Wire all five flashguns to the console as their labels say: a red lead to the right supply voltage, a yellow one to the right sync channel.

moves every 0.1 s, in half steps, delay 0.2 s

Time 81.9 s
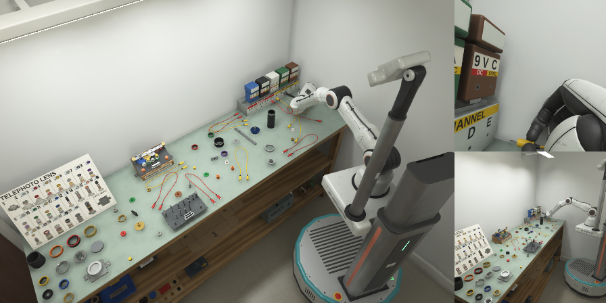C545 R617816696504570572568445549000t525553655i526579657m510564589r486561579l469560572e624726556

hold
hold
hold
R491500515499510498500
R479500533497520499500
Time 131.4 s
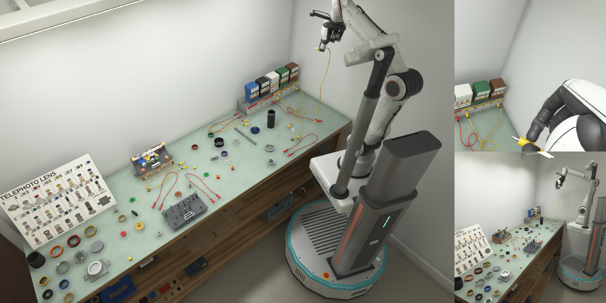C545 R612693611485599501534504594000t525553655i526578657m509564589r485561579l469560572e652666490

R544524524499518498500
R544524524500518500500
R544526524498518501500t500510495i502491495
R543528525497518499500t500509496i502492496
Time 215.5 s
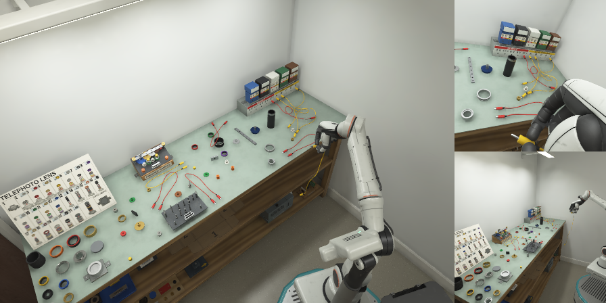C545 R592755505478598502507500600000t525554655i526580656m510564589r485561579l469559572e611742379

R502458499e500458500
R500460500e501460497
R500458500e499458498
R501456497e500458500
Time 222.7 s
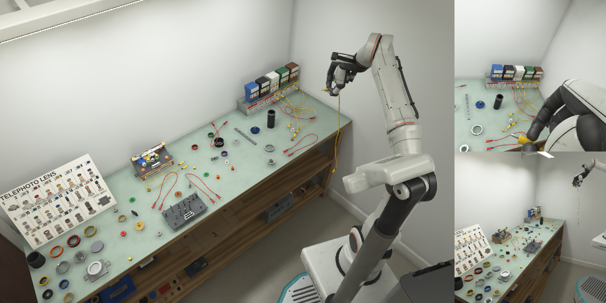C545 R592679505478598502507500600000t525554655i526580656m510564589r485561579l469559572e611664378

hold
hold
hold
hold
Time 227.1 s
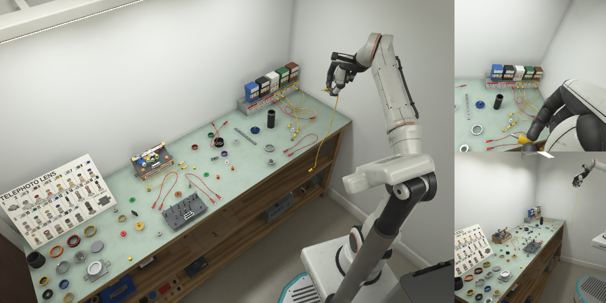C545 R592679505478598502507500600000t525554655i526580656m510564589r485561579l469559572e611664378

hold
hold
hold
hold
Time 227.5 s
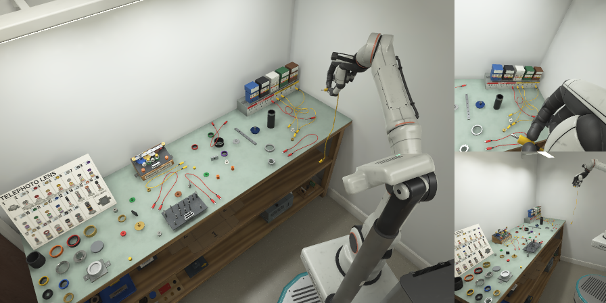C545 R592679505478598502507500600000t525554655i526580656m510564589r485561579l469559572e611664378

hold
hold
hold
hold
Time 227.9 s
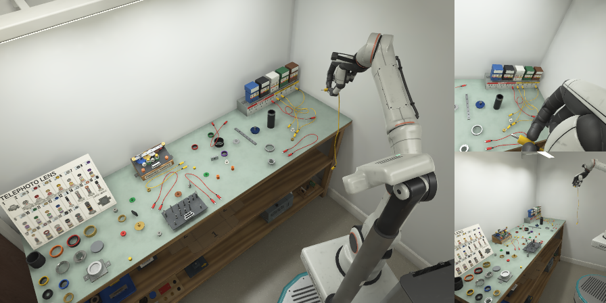C545 R592679505478598502507500600000t525554655i526580656m510564589r485561579l469559572e611664378

hold
hold
hold
hold
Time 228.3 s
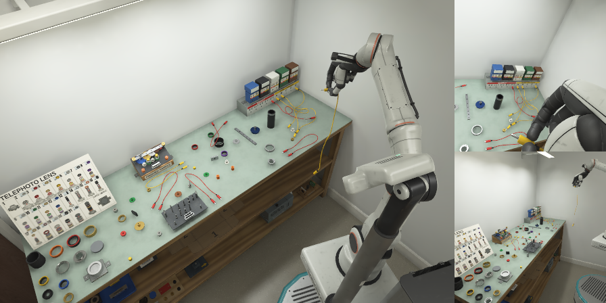C545 R592679505478598502507500600000t525554655i526580656m510564589r485561579l469559572e611664378

hold
hold
hold
hold
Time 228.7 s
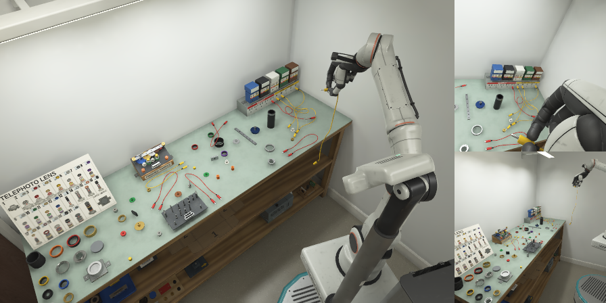C545 R592679505478598502507500600000t525554655i526580656m510564589r485561579l469559572e611664378

hold
hold
hold
hold
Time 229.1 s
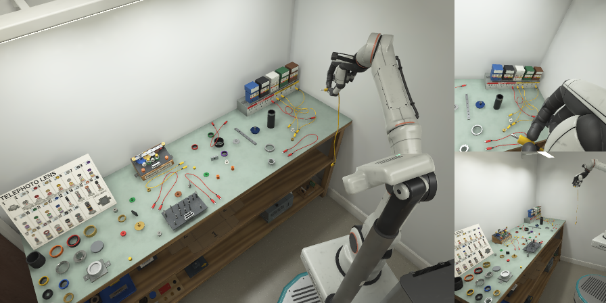C545 R592679505478598502507500600000t525554655i526580656m510564589r485561579l469559572e611664378

hold
hold
hold
hold
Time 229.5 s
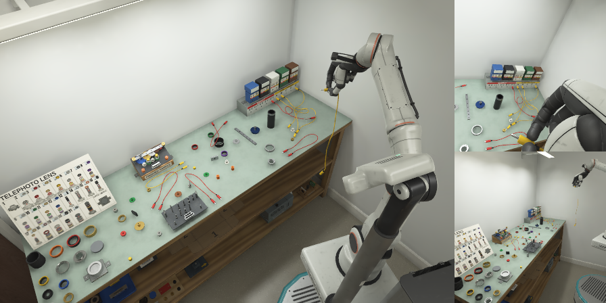C545 R592679505478598502507500600000t525554655i526580656m510564589r485561579l469559572e611664378

hold
hold
hold
hold
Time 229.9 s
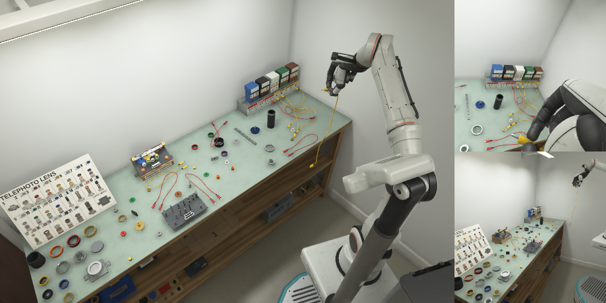C545 R592679505478598502507500600000t525554655i526580656m510564589r485561579l469559572e611664378

B501499500
B505497500
B514493500
B524487501
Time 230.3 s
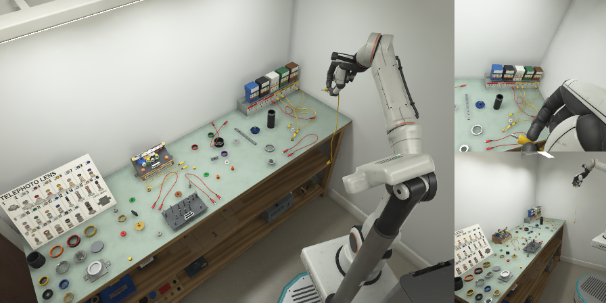C545 R593679505478598502507500600000t525554655i526580656m510564589r485561579l469559572e611664379

B533481501
B540477501
B547474501
B551471501
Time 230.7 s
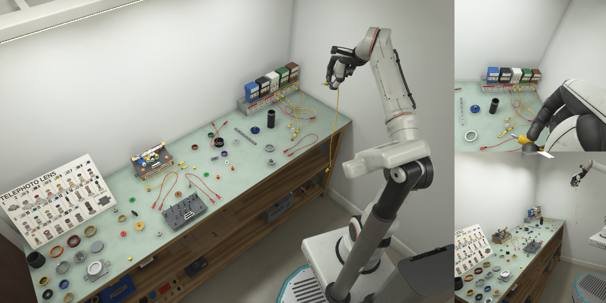C545 R596679520478598502507500600000t525554655i526580656m510564589r485561579l469559572e615664394

B555469502
B557468502
B558468501
B555469501
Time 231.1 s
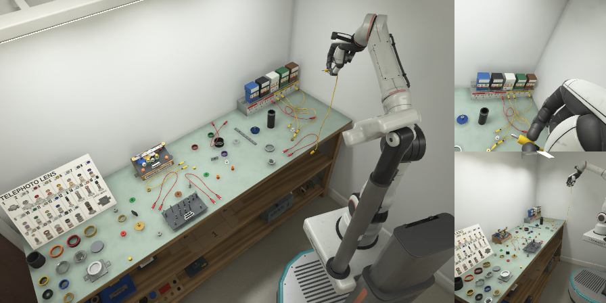C545 R602679547478598502506500600000t525554655i526580656m510564589r485561579l469559572e622664420

B552471502
B547473502
B540477501
B533481500
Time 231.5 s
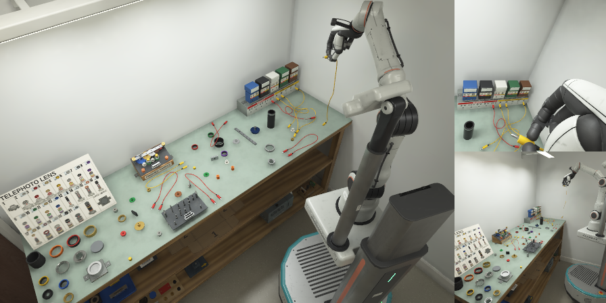C545 R609679576478598501506500600000t525554655i526580656m510564589r485561579l469559572e628664446

B524487500
B514492501
B506497501
hold
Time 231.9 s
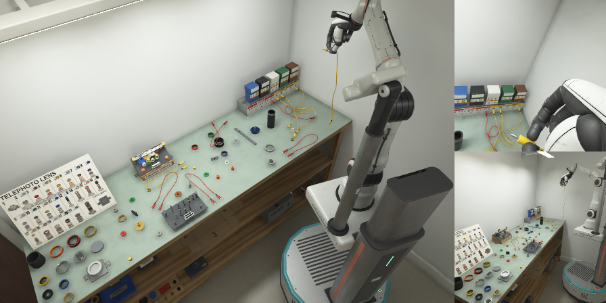C545 R611679586478597501505500600000t525554655i526580656m510564589r485561579l469559572e631664459

B501500500
B502498500
B503498500
B504497500
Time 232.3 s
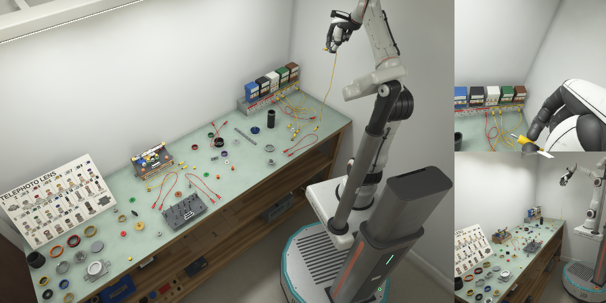C545 R611679586478598501505500600000t525554655i526580656m510564589r485561579l469559572e632664459

B505497500
B506497500
B507497500
B507496500
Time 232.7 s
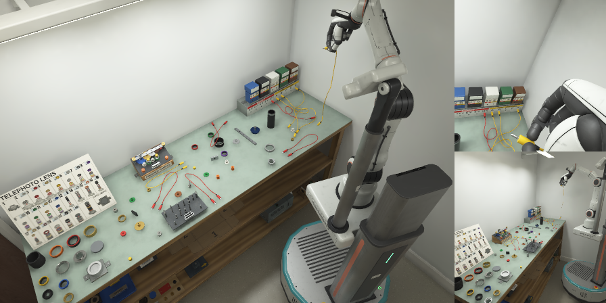C545 R612679588478598501505500600000t525554655i526580656m510564589r485561579l469559572e632664462

B507496500
B508495500
B508495500
B508495500
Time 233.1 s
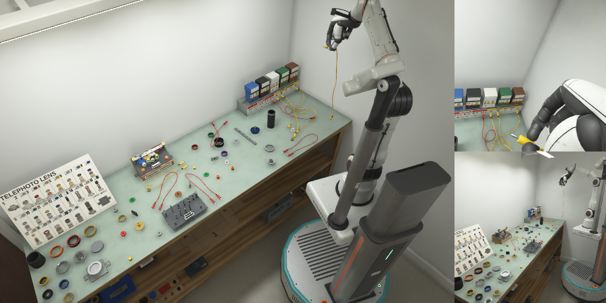C545 R613679592478598501505500600000t525554655i526580656m510564589r485561579l469559572e633664465

B509495500
B510495501
B510495501
B509495500
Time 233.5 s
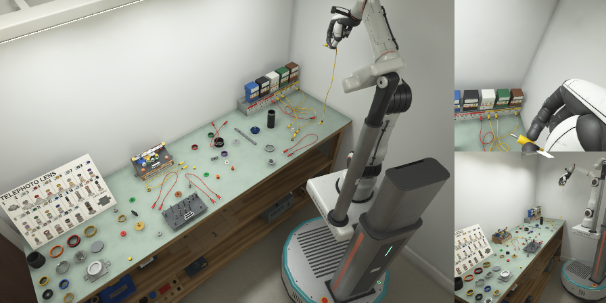C545 R614679596478598501505500600000t525554655i526580656m510564589r485561579l469559572e634664470

B508495500
B509495500
B509495500
B508495500
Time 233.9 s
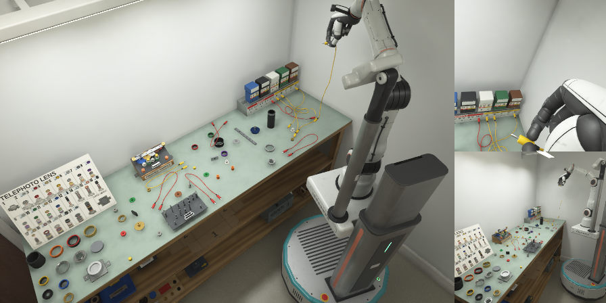C545 R615679600478598501505500600000t525554655i526580656m510564589r485561579l469559572e635664474

B508496500
R501498497 B507496500
B507496501
B506496501
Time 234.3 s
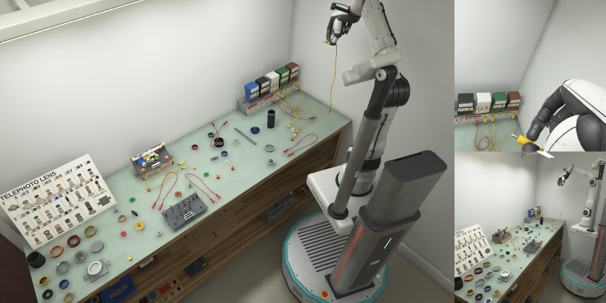C545 R616679604478598501505500600000t525554655i526580656m510564589r485561579l469559572e636664478

B505497500
B504498500
B504498500
B503498500
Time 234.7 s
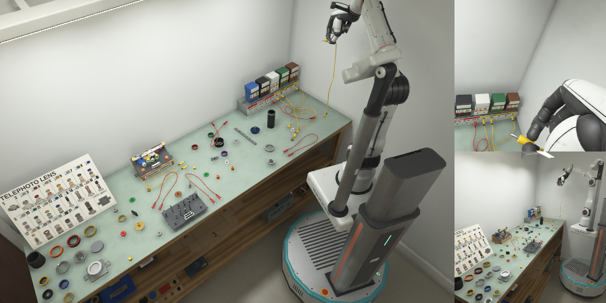C545 R616679607478597501505500600000t525554655i526580656m510564589r485561579l469559572e637664481

B502499500
hold
hold
B501500500
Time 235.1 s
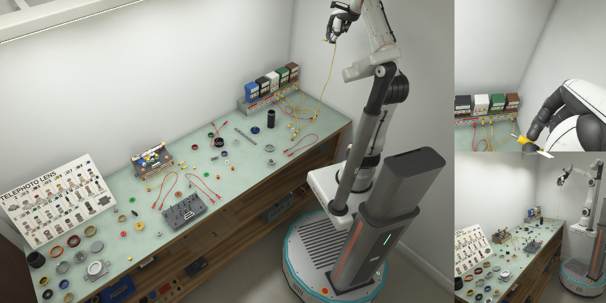C545 R616679608478597501505500600000t525554655i526580656m510564589r485561579l469559572e637664482

hold
B501499500
hold
B502499500
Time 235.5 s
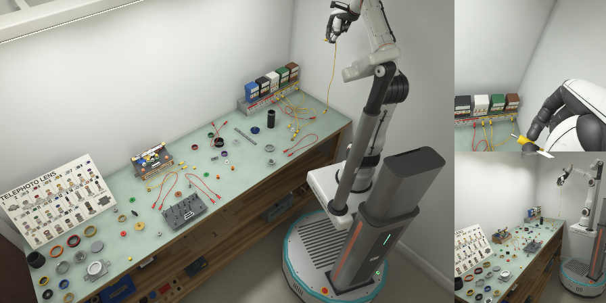C545 R616679608478598501505500600000t525554655i526580656m510564589r485561579l469559572e637664482

hold
B502499500
B502498500
B503498500
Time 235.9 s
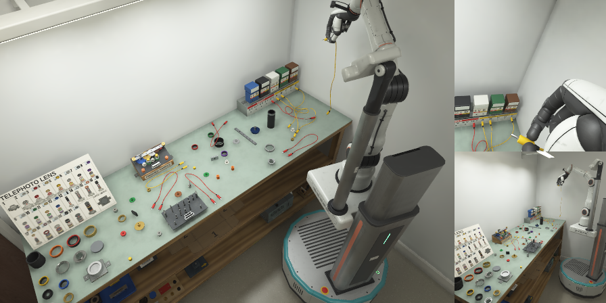C545 R616679609478598501505500600000t525554655i526580656m510564589r485561579l469559572e637664483

B503498500
B503498500
B503498500
B504498500
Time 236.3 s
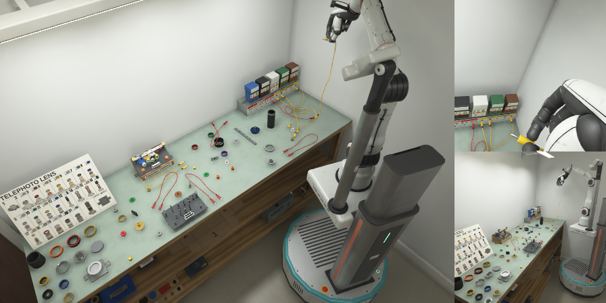C545 R617679611478598501505500600000t525554655i526580656m510564589r485561579l469559572e638664484

B504498500
B504498500
B504498500
B504498500
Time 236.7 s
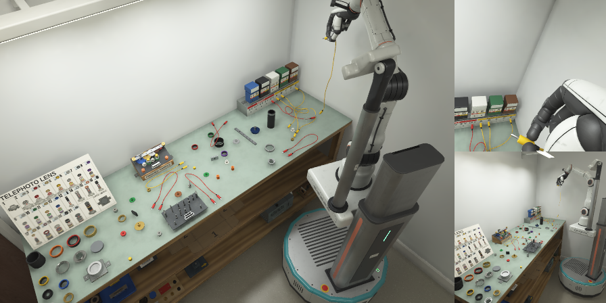C545 R618679613478598501505500600000t525554655i526580656m510564589r485561579l469559572e638664486

B505497501
B505497501
B505497500
B504498500
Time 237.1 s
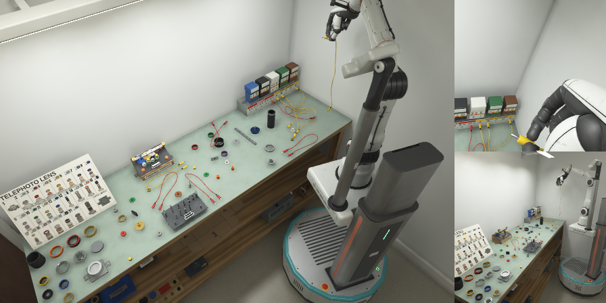C545 R618679615478598501505500600000t525554655i526580656m510564589r485561579l469559572e639664488

B504498500
B505497500
B505497500
B505497500
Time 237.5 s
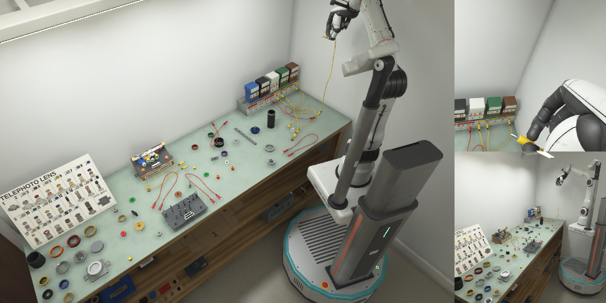C545 R618679617478598501505500600000t525554655i526580656m510564589r485561579l469559572e639664491

B504498500
B504498500
B504497500
B505497500
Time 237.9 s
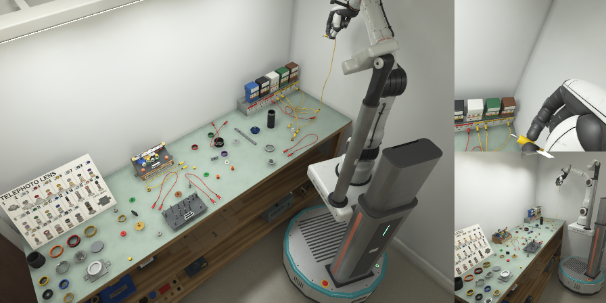C545 R619679619478598501505500600000t525554655i526580656m510564589r485561579l469559572e640664493

B505498500
B504498500
B504498500
B504498500
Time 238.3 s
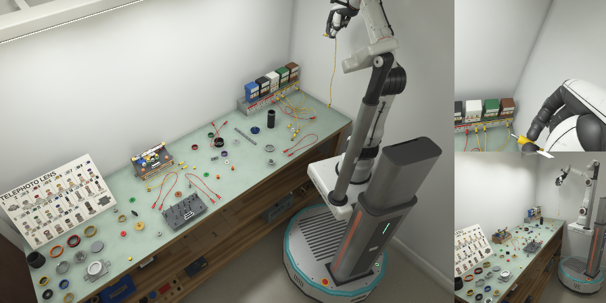C545 R619679622478598501505500600000t525554655i526580656m510564589r485561579l469559572e640664495

B503498500
B503498500
B503498500
B503498501
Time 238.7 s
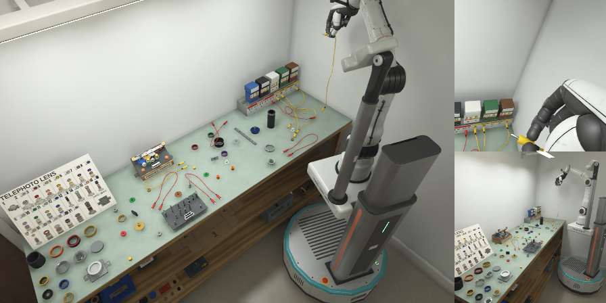C545 R620679623478598501505500600000t525554655i526580656m510564589r485561579l469559572e641664497

B502499501
B502499500
B502499500
hold
